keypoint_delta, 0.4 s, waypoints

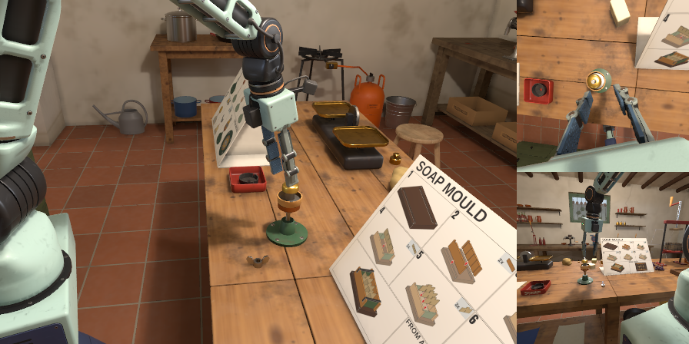R 62 386 729, 22 97 12, 47 0 -88, 50. Camera 577, 1 47 88, 100 -3 0

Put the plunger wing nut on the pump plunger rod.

R480541453478507478465507489
